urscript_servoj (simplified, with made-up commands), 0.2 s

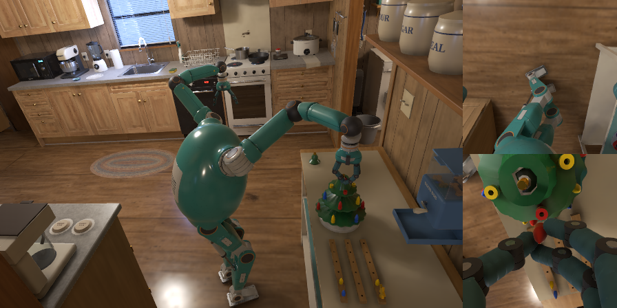R joints 137 19 100 94 63 95 136, 404 -491 261, 0 0 -100, 76 -65 0, 0, tips 0 -10 145, 12 11 148, -12 -1 143. L joints 75 146 -54 111 -52 92 -32, 237 525 270, 0 0 -100, 89 -46 0, 126, tips 0 75 145, 12 -74 147, -12 -74 147. Torso joints 437. Base. Camera -233 -1244 1000, 22 82 -53, 94 -32 -12
right: servoj([2.3914, 0.3267, 1.7450, 1.6350, 1.0979, 1.6574, 2.3798])
right: rq_move(255)
right: set_thumb([0.000, -0.010, 0.145])
right: set_index([0.012, 0.011, 0.148])
right: set_middle([-0.012, -0.001, 0.143])
left: servoj([1.3098, 2.5423, -0.9487, 1.9402, -0.9126, 1.6119, -0.5609])
left: rq_move(0)
left: set_thumb([0.000, 0.075, 0.145])
left: set_index([0.012, -0.074, 0.147])
left: set_middle([-0.012, -0.074, 0.147])
set_torso([0.437])
set_base([0.000, 0.000, 0.0000])

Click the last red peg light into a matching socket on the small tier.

right: servoj([2.3817, 0.3467, 1.7618, 1.6213, 1.1020, 1.6663, 2.3713])
right: set_thumb([0.000, -0.003, 0.142])
right: set_index([0.012, -0.005, 0.141])
left: servoj([1.3095, 2.5419, -0.9473, 1.9408, -0.9124, 1.6121, -0.5595])
